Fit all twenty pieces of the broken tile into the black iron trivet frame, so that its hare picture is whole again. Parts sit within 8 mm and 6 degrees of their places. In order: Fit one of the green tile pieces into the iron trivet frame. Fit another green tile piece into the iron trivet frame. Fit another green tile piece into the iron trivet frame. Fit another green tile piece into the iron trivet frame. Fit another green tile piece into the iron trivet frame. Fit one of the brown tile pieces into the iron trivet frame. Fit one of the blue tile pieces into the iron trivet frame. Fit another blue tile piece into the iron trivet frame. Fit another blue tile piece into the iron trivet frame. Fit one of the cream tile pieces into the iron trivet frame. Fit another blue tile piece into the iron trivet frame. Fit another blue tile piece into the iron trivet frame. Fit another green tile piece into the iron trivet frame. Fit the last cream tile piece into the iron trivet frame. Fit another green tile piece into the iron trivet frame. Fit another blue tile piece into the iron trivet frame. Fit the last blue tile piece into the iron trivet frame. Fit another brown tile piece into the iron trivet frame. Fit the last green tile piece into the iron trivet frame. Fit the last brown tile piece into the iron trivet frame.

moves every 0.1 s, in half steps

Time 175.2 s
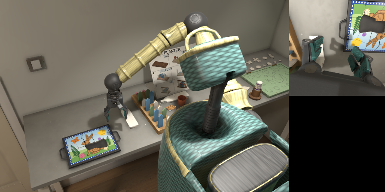C538 R463730497499600500401499484084e563614530

R595454557499526497500
R595454557499526497500e614468506
R595458557501528498500e614470501
R597464556501528498500e615476498
R599478557498528499500e614486497
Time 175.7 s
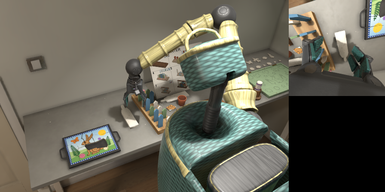C538 R491718513499600500401499512084e594606532

R602490560499528497500e613496499
R604498561501528498500e611504498
R604500561501528498500e611508493
R604500561501528498500e609512488
R604500559501528498500e609516483
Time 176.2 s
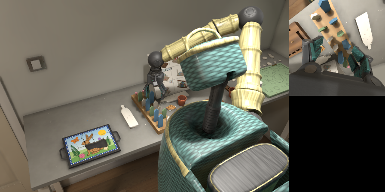C538 R516717528499600500406499535084e625608531

R604500561501528498500e608518481
R604502561501528498500
R602506560501528498500
R602510560501528498500
R600520559501528498500
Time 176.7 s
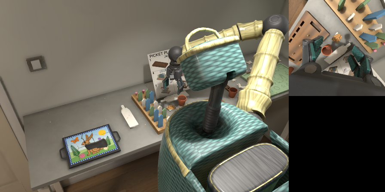C538 R544718544499600500418499558084e654615525

R601528558501528498500
R601532558499528497500
R600532559501528498500
R600532559501528498500
R600532559501528498500
